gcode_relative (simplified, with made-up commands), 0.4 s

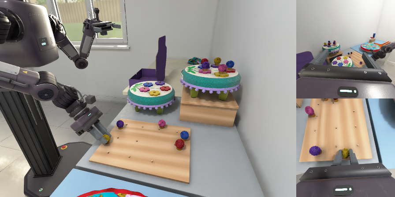R 440 -400 32, 59 -21 -78, -33 -94 0, 22. L 445 91 402, 56 -83 -7, -83 -55 -12, 110. Base. Camera 564 -860 414, 8 89 -44, 99 -10 -2

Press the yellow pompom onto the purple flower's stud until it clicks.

T1 G91 G1 X2.0 Y2.2 Z10.9 A0.1 B-0.1 C0.0 S19.0
